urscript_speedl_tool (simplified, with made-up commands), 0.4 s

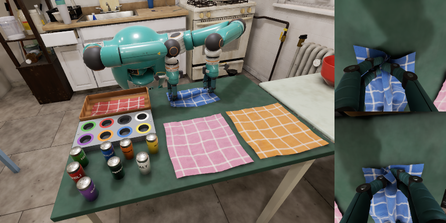R 0 461 698, -1 100 0, -18 0 98, 0, tips 0 -6 146, 12 5 148, -12 5 147. L 182 460 731, 1 100 -5, 19 -6 -98, 0, tips 0 -10 140, 12 -22 144, -12 -19 146. Base. Camera 480, -4 61 79, 100 6 0

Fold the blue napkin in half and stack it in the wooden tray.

right: speedl(in_tool([0.000, 0.000, -0.012, 0.00, 0.00, 0.00]), a=5)
right: rq_move(255)
right: set_thumb([0.000, 0.000, 0.000])
right: set_index([0.000, 0.000, 0.000])
right: set_middle([0.000, 0.000, 0.000])
left: speedl(in_tool([0.001, 0.000, -0.012, 0.00, 0.00, 0.00]), a=5)
left: rq_move(255)
left: set_thumb([0.000, 0.000, 0.000])
left: set_index([0.000, 0.000, 0.000])
left: set_middle([0.000, 0.003, 0.000])
set_base([0.000, 0.000, 0.000])
